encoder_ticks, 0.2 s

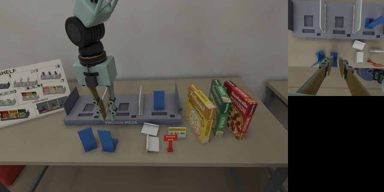R joints 28 37 101 -1 43 68, 713 -364 175, -1 -1 -100, -100 8 1, 28. Torso joints 130. Base. Camera 494 153 625, 10 -82 -57, -100 -8 -6
2363,2467,3196,2034,2533,2818,28,130,0,0,2048

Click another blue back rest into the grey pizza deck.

2351,2472,3193,2048,2526,2819,28,130,0,0,2048
